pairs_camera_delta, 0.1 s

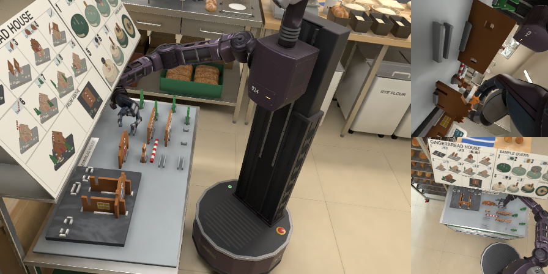R -272 -42 1188, -8 81 -59, 99 10 0, 28, tips 12 19 105, 20 60 105, 6 59 105, -8 34 56, -18 33 50. Base. Camera 855, 11 -77 -63

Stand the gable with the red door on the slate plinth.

position x=-1 y=+5 z=+2 rotation rx=+0.4 ry=-1.8 rz=+0.7 grip=+1 thumb thumb_x=+0 thumb_y=+0 thumb_z=+0 index index_x=+0 index_y=+0 index_z=+0 middle middle_x=+0 middle_y=+0 middle_z=+0 ring ring_x=+0 ring_y=+0 ring_z=-1 little little_x=+0 little_y=+0 little_z=+0 | base forward=+0 left=+0 turn_left=+0.0
